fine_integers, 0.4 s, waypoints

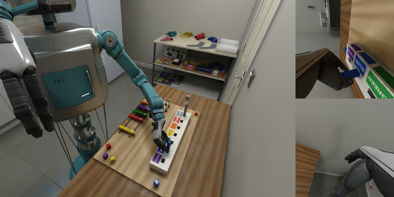R 564 -100 554, 0 0 -100, 100 0 0, 96, tips 15 -12 123, 21 106 124, 4 106 125. L 535 292 86, 64 30 -70, -44 90 -1, 10, tips 15 -29 124, 15 -64 126, 7 -45 63. Base. Camera 840 -67 732, -64 47 -61, 58 82 3
56445,-10047,55422,-22209,-22199,7,9600,1501,-1199,12308,2122,10562,12426,404,10631,12533,53528,29191,8595,-5331,22996,2063,1046,1515,-2882,12420,1531,-6356,12552,656,-4498,6306,0,0,0

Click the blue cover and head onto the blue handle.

56470,-10013,55419,-22209,-22215,13,9600,1500,-1198,12308,2123,10560,12426,403,10630,12534,52902,28653,9195,-6008,23133,1954,1820,1521,-2340,12420,1533,-6985,12559,656,-4298,6706,8,4,-4
